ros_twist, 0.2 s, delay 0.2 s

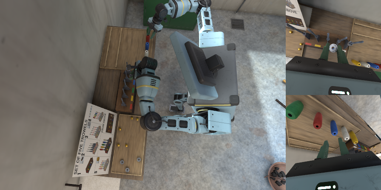R 436 -415 178, 29 30 -91, -72 69 0, 32. L 524 -18 277, 49 0 -87, 0 -100 0, 25. Base. Camera 425 428 1282, 1 -31 -95, -99 -11 2

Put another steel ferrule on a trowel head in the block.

right_twist: {linear: {x: 0.000, y: 0.000, z: 0.000}, angular: {x: 0.00, y: 0.00, z: 0.00}}
right_gripper: {position: 0.032}
left_twist: {linear: {x: 0.036, y: -0.045, z: 0.001}, angular: {x: 0.00, y: 0.00, z: 0.00}}
left_gripper: {position: 0.000}
cmd_vel: {linear: {x: 0.000, y: 0.000}, angular: {z: 0.00}}
